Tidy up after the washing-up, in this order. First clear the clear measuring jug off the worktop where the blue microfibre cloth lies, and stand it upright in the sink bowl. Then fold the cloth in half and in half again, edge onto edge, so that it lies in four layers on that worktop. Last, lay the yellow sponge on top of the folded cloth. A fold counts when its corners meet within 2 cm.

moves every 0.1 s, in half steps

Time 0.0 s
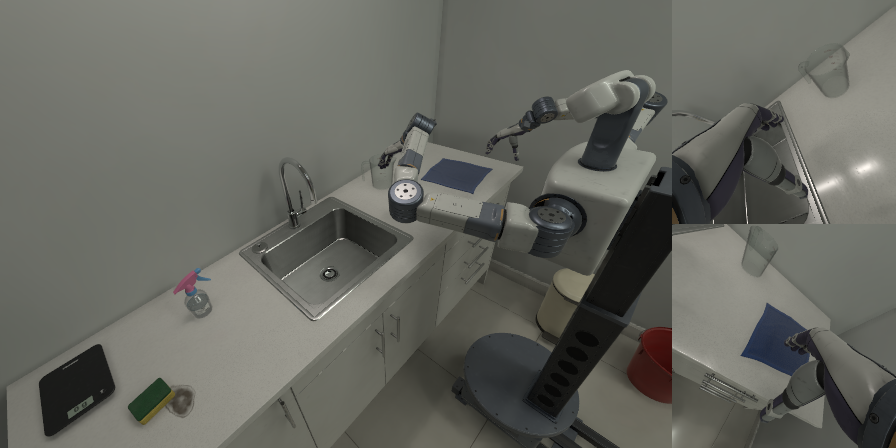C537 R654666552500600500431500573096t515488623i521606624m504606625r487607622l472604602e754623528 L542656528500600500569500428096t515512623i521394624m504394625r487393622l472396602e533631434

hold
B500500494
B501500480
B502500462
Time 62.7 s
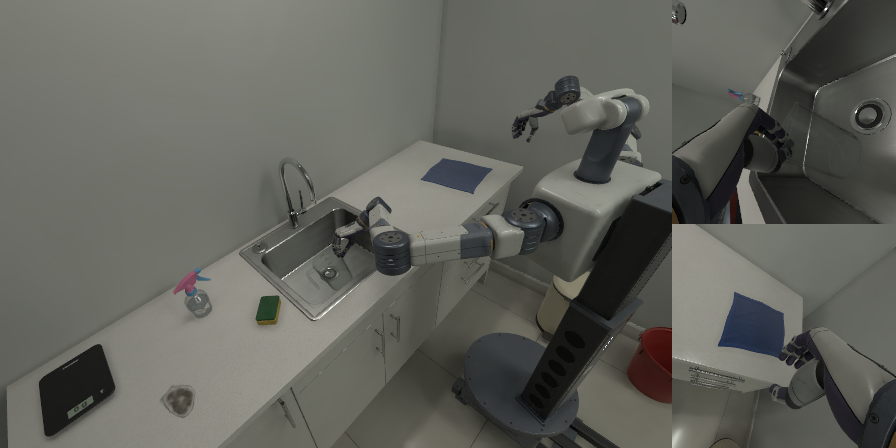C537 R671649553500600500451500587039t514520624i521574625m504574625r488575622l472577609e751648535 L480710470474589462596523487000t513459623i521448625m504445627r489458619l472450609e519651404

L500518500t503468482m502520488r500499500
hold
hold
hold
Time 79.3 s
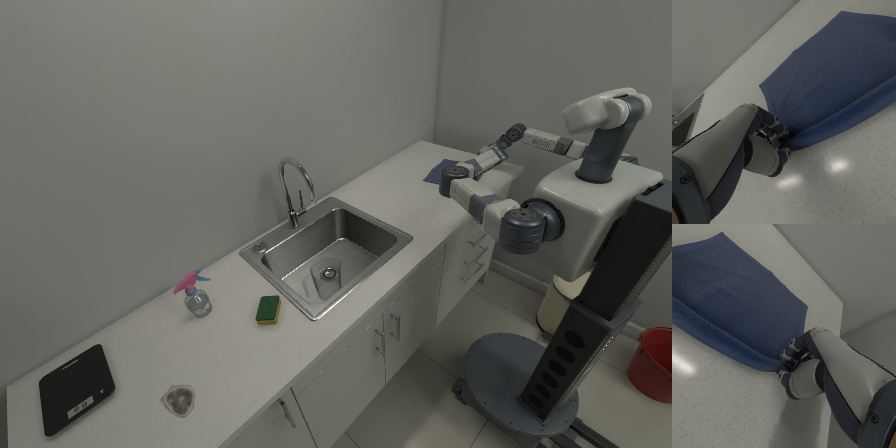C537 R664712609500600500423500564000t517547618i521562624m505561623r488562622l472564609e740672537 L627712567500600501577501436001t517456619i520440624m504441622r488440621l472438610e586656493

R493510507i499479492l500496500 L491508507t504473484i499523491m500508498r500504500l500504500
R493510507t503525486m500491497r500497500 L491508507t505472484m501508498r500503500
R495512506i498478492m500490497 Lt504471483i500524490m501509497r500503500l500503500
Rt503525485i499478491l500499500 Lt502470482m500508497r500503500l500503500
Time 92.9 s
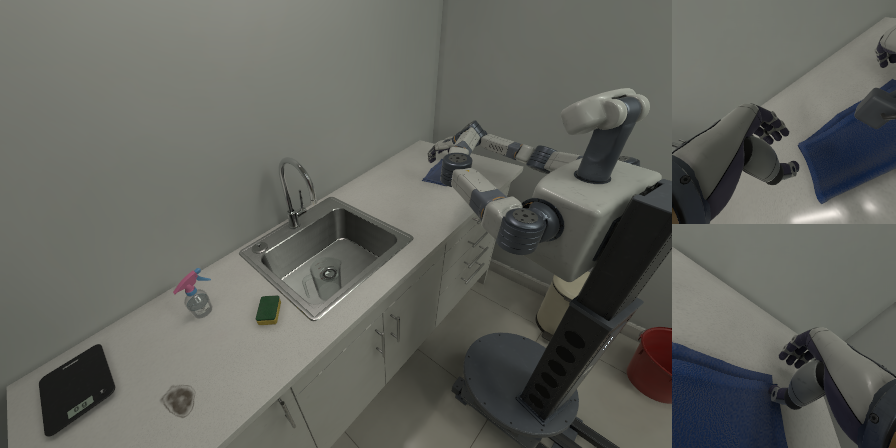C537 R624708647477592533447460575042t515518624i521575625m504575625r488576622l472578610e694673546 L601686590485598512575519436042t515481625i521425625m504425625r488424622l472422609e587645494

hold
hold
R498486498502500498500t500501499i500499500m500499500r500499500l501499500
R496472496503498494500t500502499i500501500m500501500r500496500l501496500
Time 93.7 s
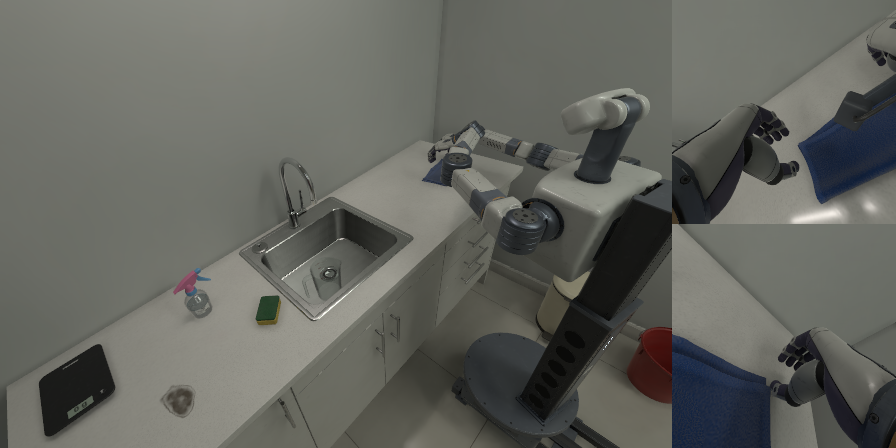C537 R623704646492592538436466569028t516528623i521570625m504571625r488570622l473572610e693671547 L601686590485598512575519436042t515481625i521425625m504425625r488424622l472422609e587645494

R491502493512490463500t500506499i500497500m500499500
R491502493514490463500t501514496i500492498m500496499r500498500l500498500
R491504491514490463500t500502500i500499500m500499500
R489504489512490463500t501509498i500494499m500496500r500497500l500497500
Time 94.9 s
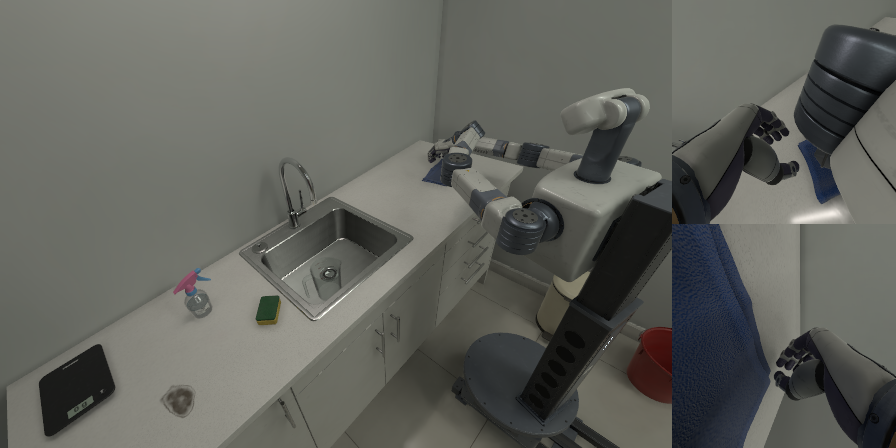C537 R620708643538571559415502553010t516538622i521562625m504565625r488565622l472567610e682667546 L601686590485598512575519436042t515481625i521425625m504425625r488424622l472422609e587645494

R500522500500500500500
Rm500499500
hold
hold
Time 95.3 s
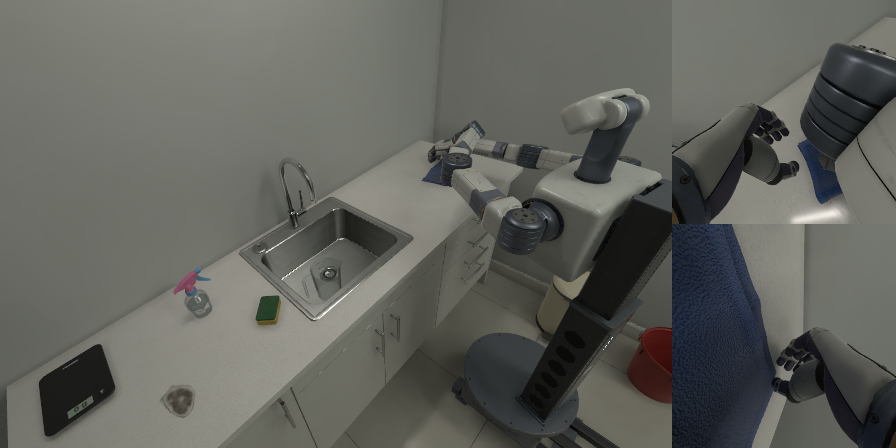C537 R620710643538571559415502552018t515530624i521564625m504564625r488565622l472567610e681668545 L601686590485598512575519436042t515481625i521425625m504425625r488424622l472422609e587645494

hold
R502504500
R500506500
R500508500
R500506500
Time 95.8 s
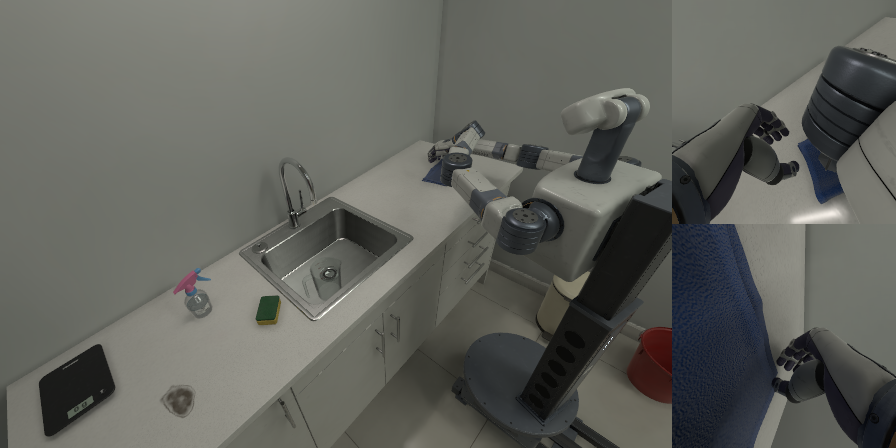C537 R620710643538571559415502553019t515530624i521564625m504564625r488565622l472567610e681668545 L601686590485598512575519436042t515481625i521425625m504425625r488424622l472422609e587645494

R500506500
hold
hold
hold
R500502500502498500500
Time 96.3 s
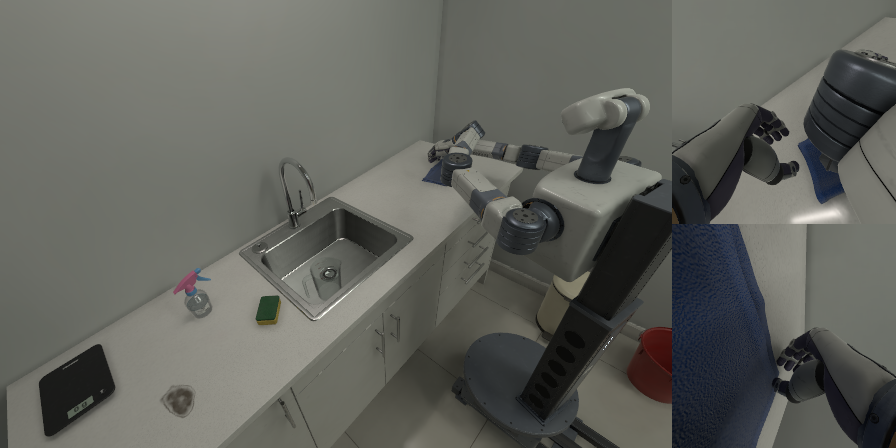C537 R620711643538571559415502553019t515530624i521564625m504564625r488565622l472567610e681669545 L601686590485598512575519436042t515481625i521425625m504425625r488424622l472422609e587645494

R500502500502498502500t501501500r500495500l500495500
Rt501508498i500496499m500498499r500493500l500494500
R498502502t502513496i500493498m500496499
R496500504t502518494i500491497m500495498
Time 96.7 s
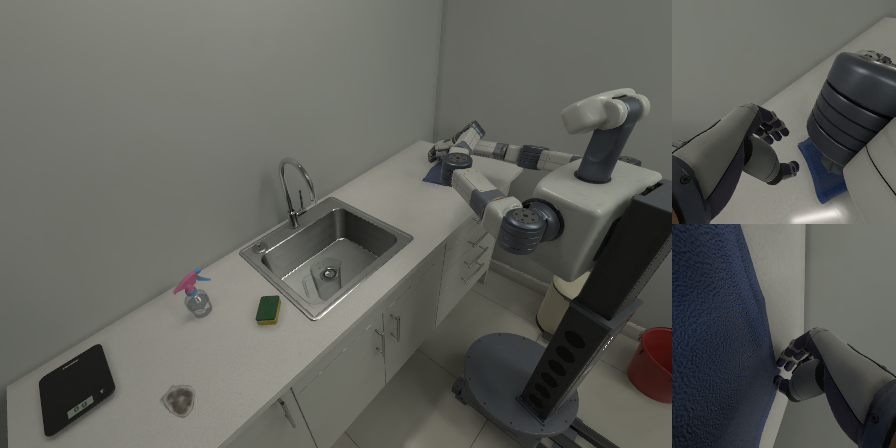C537 R620711643537571560414501552010t515536623i521560624m504562625r488559622l472561610e682669545 L601686590485598512575519436042t515481625i521425625m504425625r488424622l472422609e587645494

R494500503t502515495i500492498m500496499l500499500
Rm500497499l500499500
Rr500499500l500498500
Rt501502500r500498500l500497500
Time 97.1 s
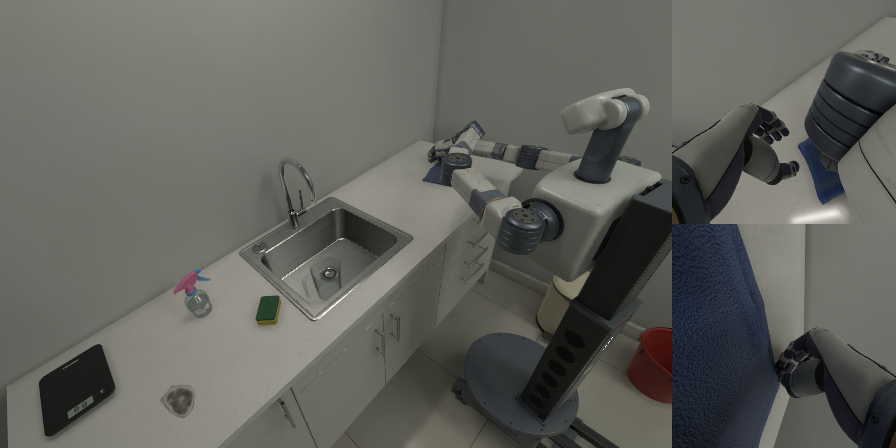C537 R619711643537571560414501552000t516547620i521556624m504557623r488558622l472560610e681669545 L601686590485598512575519436042t515481625i521425625m504425625r488424622l472422609e587645494

Rt500499501i499497500m500500501r500498500
Rt500498502i500498500r500498500
Rt500497502i500499500r500498500l501498500
Rt500497502r500498500
Rt500496501i500501500r500498500l500498500
Rt500497501i500500501
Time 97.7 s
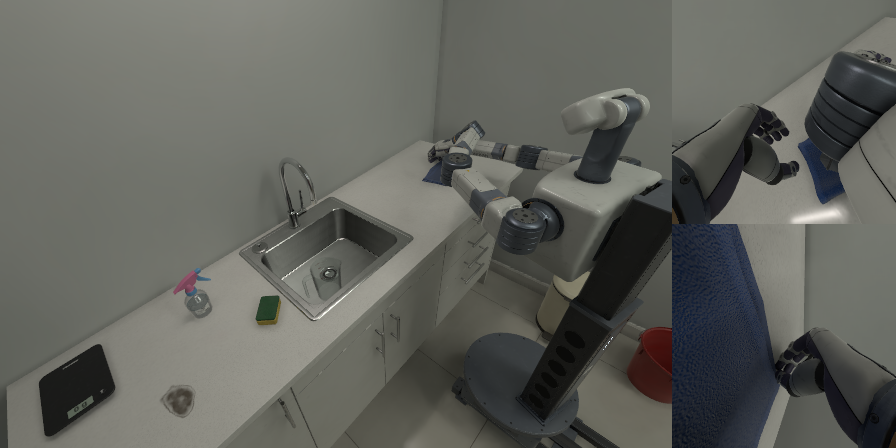C537 R619711643537571560414501552000t515542623i521556624m504558624r488554622l473556610e681669545 L601686590485598512575519436042t515481625i521425625m504425625r488424622l472422609e587645494

hold
hold
R500494500m500499501r500499500l500499500
R502488500500500502500
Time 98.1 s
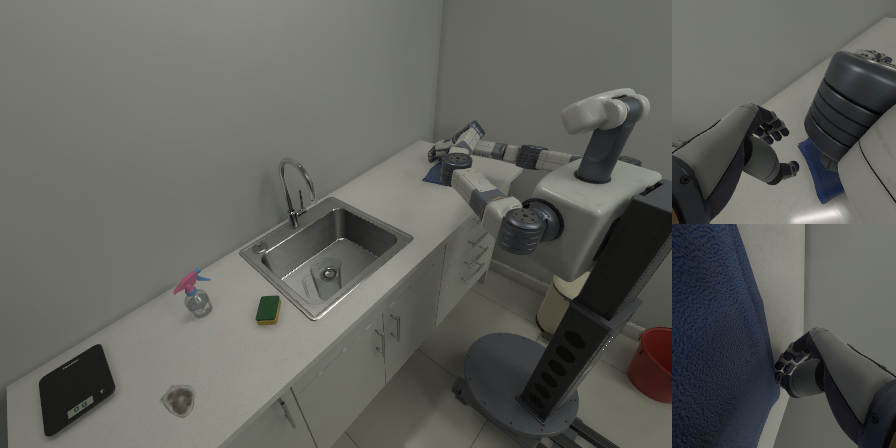C537 R619711643537571560414501552001t515540623i521556625m504557625r488553622l472555610e681669545 L601686590485598512575519436042t515481625i521425625m504425625r488424622l472422609e587645494

R506484501493496509500t500497501i500502500m500501501r500502500l500502500
R512488501486492517500t500493501i500505500m500504500r500507500l500506500
R510494501489494513500t500491501i500507500m500506500r500509500l500509500
R504502500r500509500
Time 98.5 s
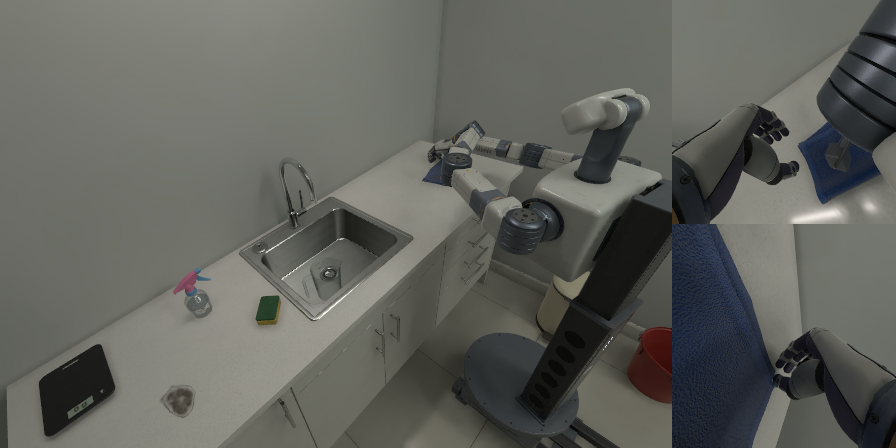C537 R621709643530577557413497549008t515536624i521559625m504560625r488557622l472558610e685668546 L601686590485598512575519436042t515481625i521425625m504425625r488424622l472422609e587645494

R498508498l500506500
R498512500
R500512500t500499500
R500510500
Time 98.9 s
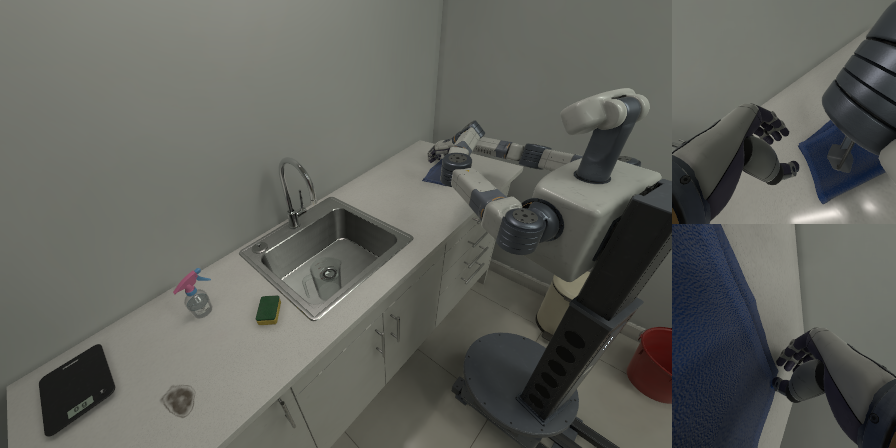C537 R621710643529577556413497549017t514531624i521563625m504563625r488564622l472566610e684669546 L601686590485598512575519436042t515481625i521425625m504425625r488424622l472422609e587645494

R500508500
Re500494502
Rt502499500
hold
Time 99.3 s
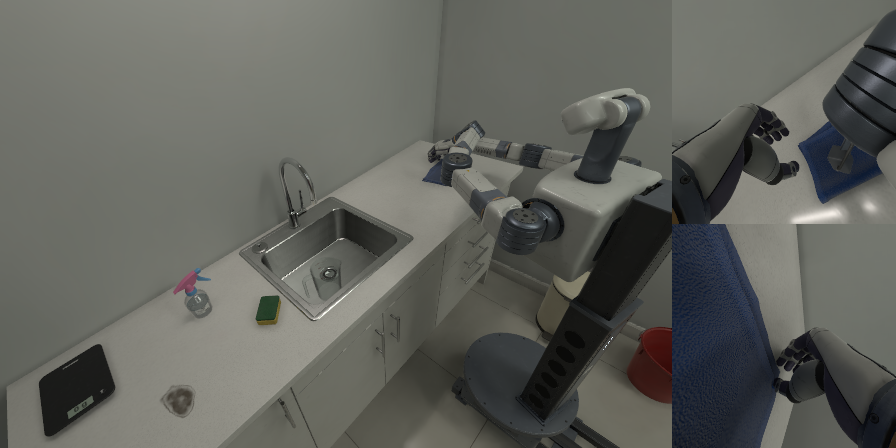C537 R620711643529577557413497549017t513531624i521563625m504563625r488564622l472566610e684668546 L601686590485598512575519436042t515481625i521425625m504425625r488424622l472422609e587645494

Rt503499500
R500502500500500502500
Rt504499501
hold
R500502502t502504499i500498499m500498499r500493500l500494500
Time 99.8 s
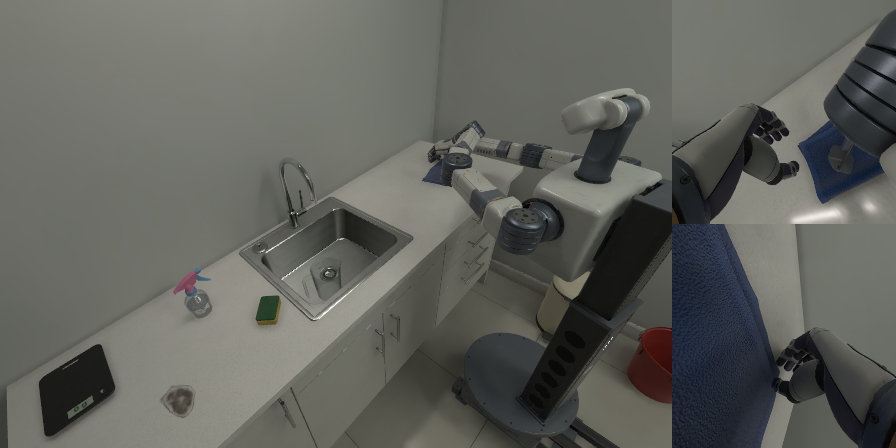C537 R620711643529577557413497549018t514530624i521563625m504563625r488564622l472566610e685668546 L601686590485598512575519436042t515481625i521425625m504425625r488424622l472422609e587645494

Rt502514496i500492498m500495499l500493500
R498504502t504525491i499487496m500493498
R496502502t505532484i499483493m500491496
R496500502t503520489i499488495r500498500l501498500
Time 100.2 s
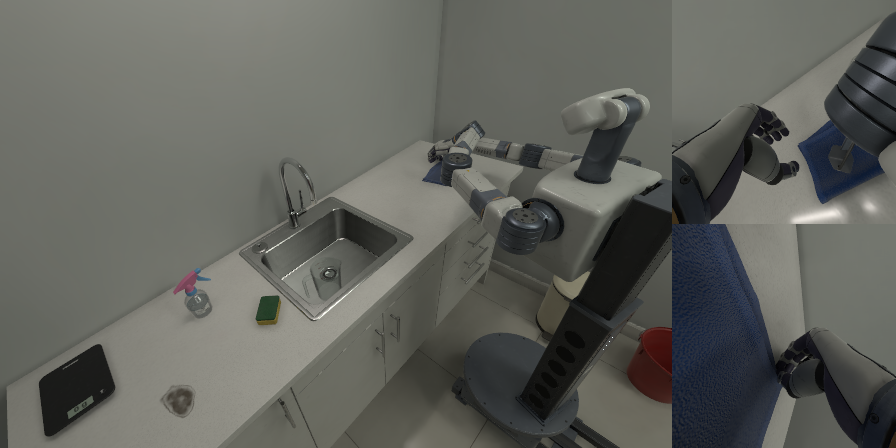C537 R620711643529578556413497549000t516548619i520556623m504555623r488557622l472559610e684668546 L601686590485598512575519436042t515481625i521425625m504425625r488424622l472422609e587645494

Rt502511495i500491497m500497499r500498500
Rt500484506i501504502m500506503r500504500l500504500
Rt500484506
hold
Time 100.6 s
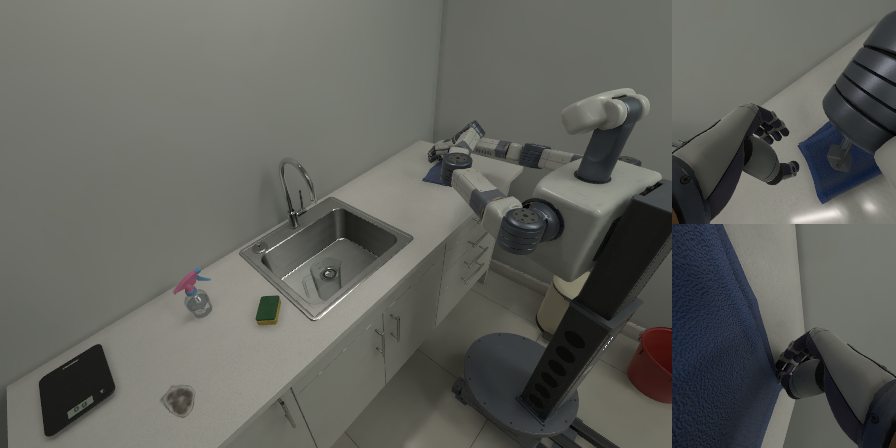C537 R620711643529577556413496549000t515543621i521557624m504557624r488558622l472560610e684668546 L601686590485598512575519436042t515481625i521425625m504425625r488424622l472422609e587645494

Ri500504501m500502501
hold
R500500500t500497500i500505501m500503500r500502500l500503500
R500486502t500496500i500506501m500503500r500503500
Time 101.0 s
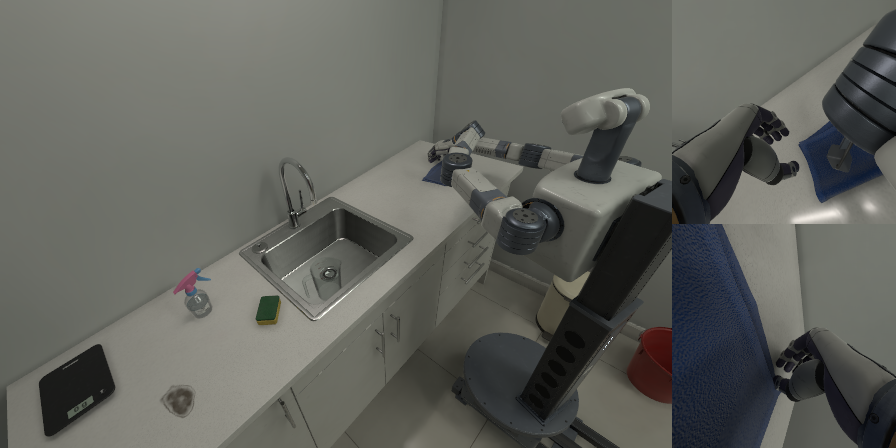C537 R620711643529577556413497549014t515533624i521562625m504562625r488562622l472564610e684668546 L601686590485598512575519436042t515481625i521425625m504425625r488424622l472422609e587645494

R498468504i500506500
R499460506497500508500t500497500i500503500m500502500r500503500l500502499
R504468504492502517500t500497500m500503500r500503500l500503499
R511478505487504525500
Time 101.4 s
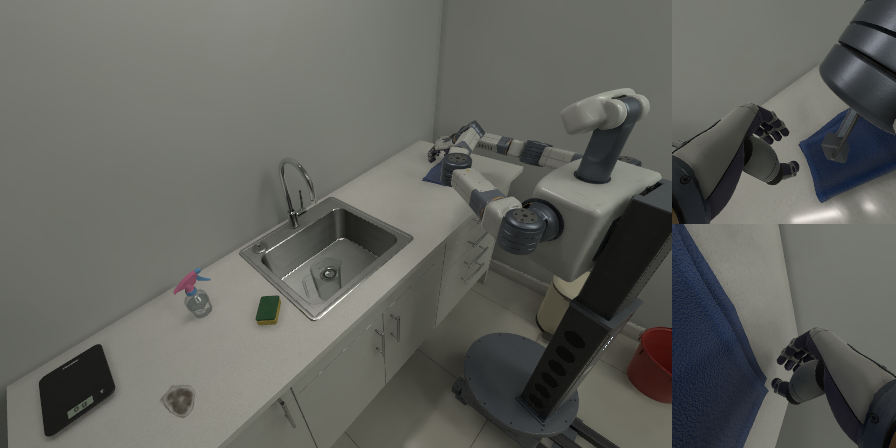C537 R620705644523581554414492550022t515529624i521566626m504565625r488566622l472567609e685666547 L601686590485598512575519436042t515481625i521425625m504425625r488424622l472422609e587645494

R513482506485504530500t500497500i500501499m500503500r500503500l500503500
R517482506484506532500i500502499
R518482504484506534500t500497500i500502500m500502500r500502500l500503500
R516482504484504532500m500502500r500502500
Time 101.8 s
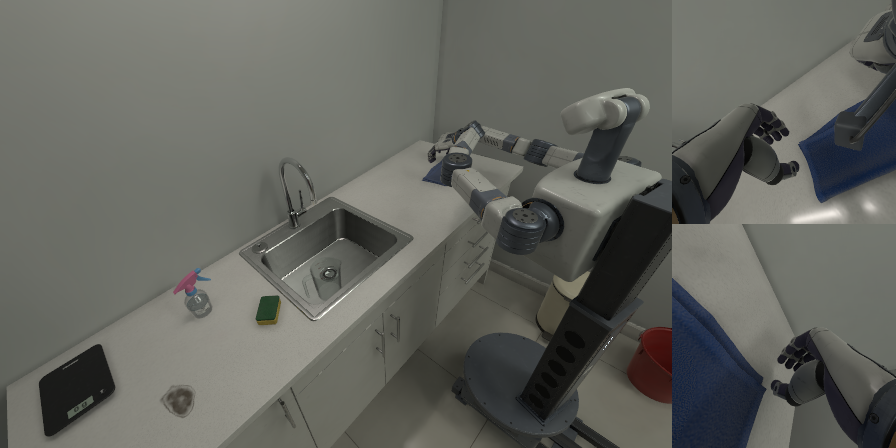C537 R623701645506590544419479555027t515526624i521568625m504568625r488568622l472570609e690666548 L601686590485598512575519436042t515481625i521425625m504425625r488424622l472422609e587645494

R516484504487504529500i500502500
R512488503490504521500i500501500
R508492503492502515500
R502496502495500510500
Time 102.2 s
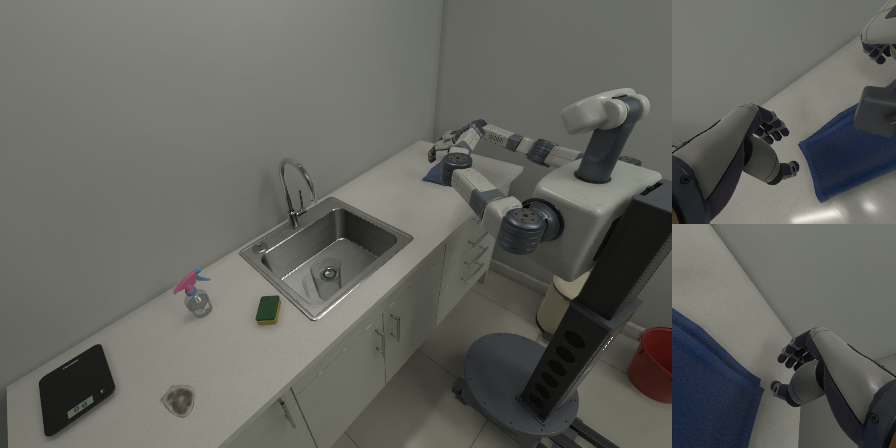C537 R624699645494592538423472557029t515525624i521569625m504569625r488570622l472571609e694667548 L601686590485598512575519436042t515481625i521425625m504425625r488424622l472422609e587645494

hold
hold
hold
R504506498496508496500t500498500i500501500m500501500r500501500l501501500
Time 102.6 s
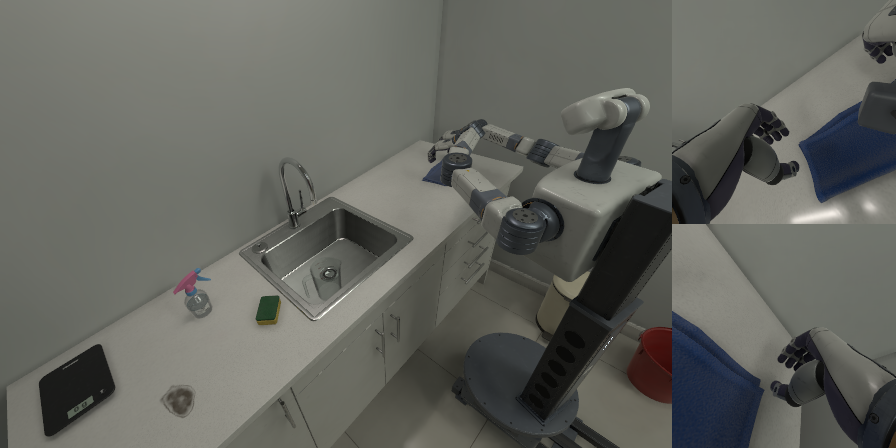C537 R624699645493593537424471558029t515525624i521569625m504569625r488570622l472571609e694667548 L601686590485598512575519436042t515481625i521425625m504425625r488424622l472422609e587645494

R506510497493514491500t500497500i500502500m500503500r500502500l501503500
R506514497489522487500m500502500
R508518497488528483500t501497500i500502500m500503500r500503500l500503500
R510520497486530482500r500502500
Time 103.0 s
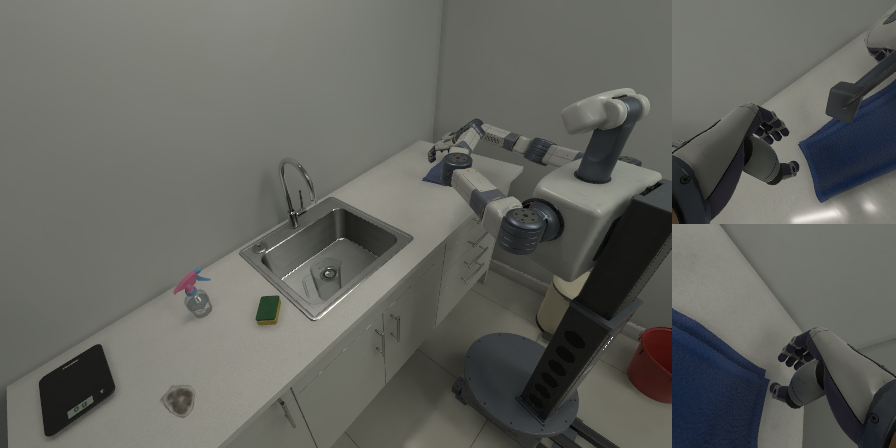C537 R626703644508595530432483571035t515522624i521572625m504572625r488573622l473575609e690665548 L601686590485598512575519436042t515481625i521425625m504425625r488424622l472422609e587645494

R512518497486530482500i500502500m500502500r500502500l500502500
R512518497486528482500
R508518497488526485500
R506518497491518489500
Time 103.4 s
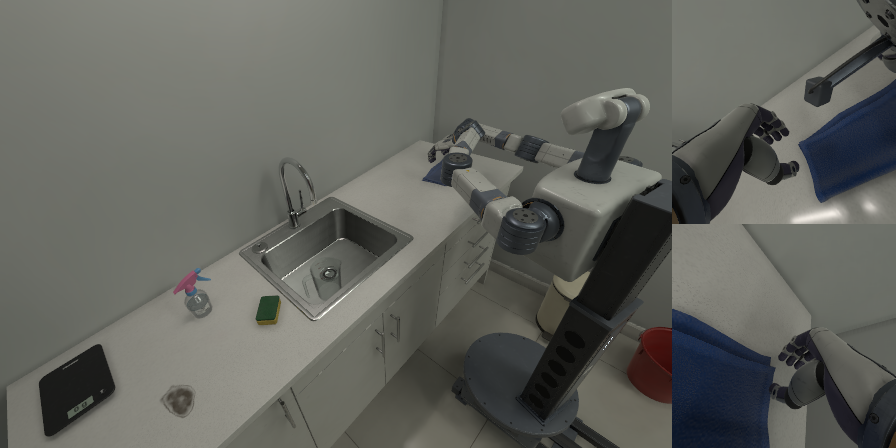C537 R629706643522596518445497584037t515521624i521573625m504573625r488574622l473576609e679660547 L601686590485598512575519436042t515481625i521425625m504425625r488424622l472422609e587645494

R504520498497510494500
R504522500
R502524500
R502518500
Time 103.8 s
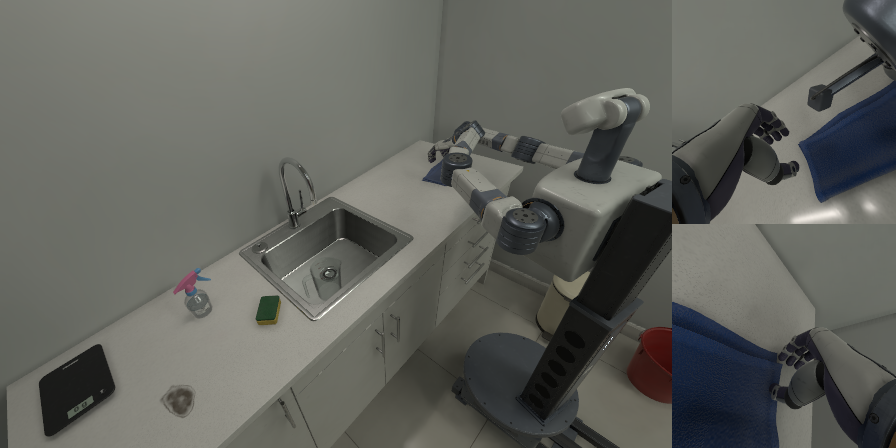C537 R630710643524596517447498585037t515521624i521573625m504573625r488574622l473576609e675660545 L601686590485598512575519436042t515481625i521425625m504425625r488424622l472422609e587645494

hold
Rt500499501
hold
Rt500498501
R500504500498500500500t500504500i500498500m500499500r500494500l500494500
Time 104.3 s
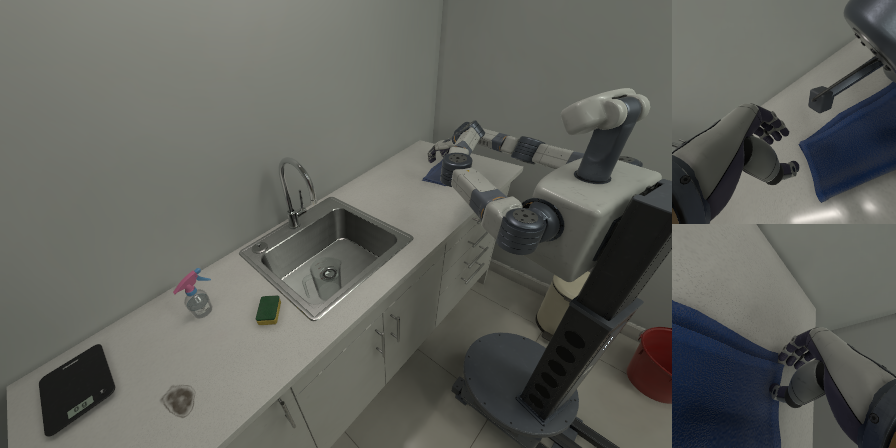C537 R630711643524596517447498585037t515521625i521573625m504573625r488574622l473576609e675660545 L601686590485598512575519436042t515481625i521425625m504425625r488424622l472422609e587645494

R502504498t501513497i500493499m500496499
R502504498498502498500t503525493i500487497m501493498l500495500
R504504498t505536485i499480494m501489497r500497500l500497500
R502502496500500500500t504533484i499481494m500489497r500496500l500496500
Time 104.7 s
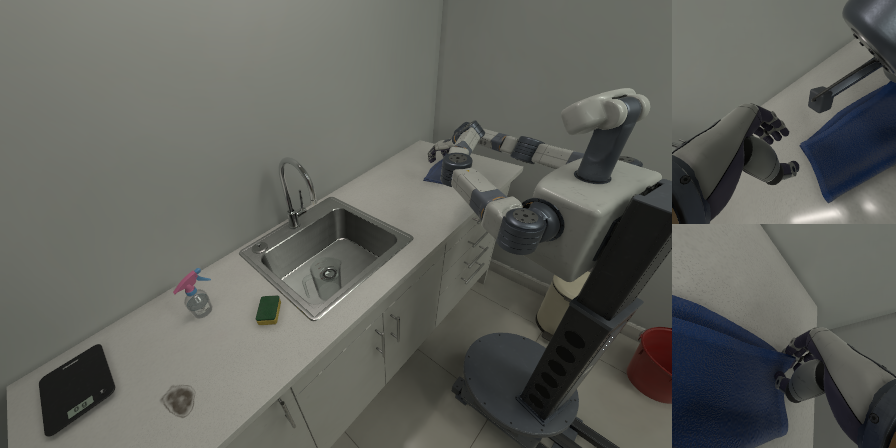C537 R630711642525595516448500585004t517544618i521561623m504566623r488568622l473570609e674660545 L601686590485598512575519436042t515481625i521425625m504425625r488424622l472422609e587645494

R503500494t502519491i499487496m500491498r500495500l500495500
R505500494t502509497i500488497m500496500r500495500l500495500
Rt501502500i500490498m500498501r500495500l500495500
Rt500497502i500492498m500499501r500496500l500496500
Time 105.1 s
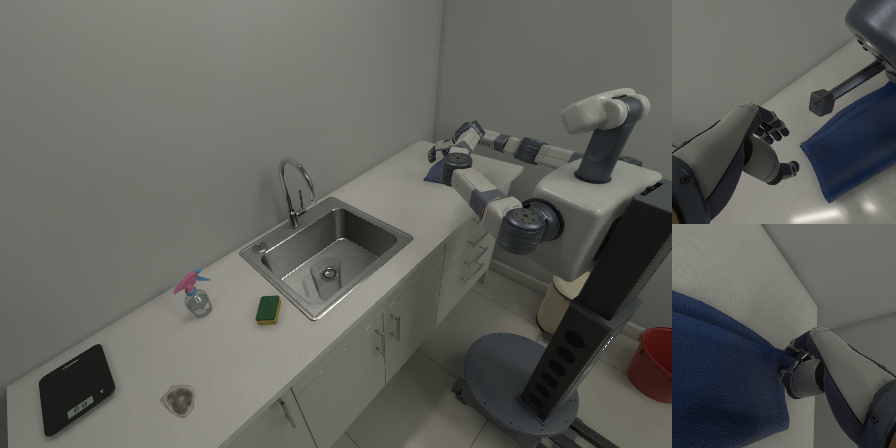C537 R631711641525596516448499585000t516549617i521562624m504560623r488562622l473564609e679662546 L601686590485598512575519436042t515481625i521425625m504425625r488424622l472422609e587645494

R498500500t500494504i500494499r500496500l500496500
Rt500492504i500496499m500500501
Rt500492504i500498500
Rr500498500l500498500
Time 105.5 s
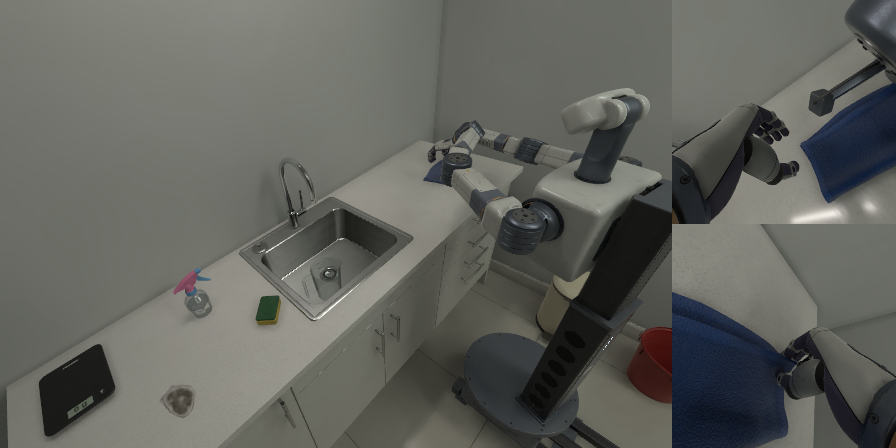C537 R630711641525596516448499585003t515542622i521559624m504560624r488558622l472560609e679662546 L601686590485598512575519436042t515481625i521425625m504425625r488424622l472422609e587645494

Rt500495502
hold
Rt500496501
Ri500501500
hold
R500498500t501497501
R500494500
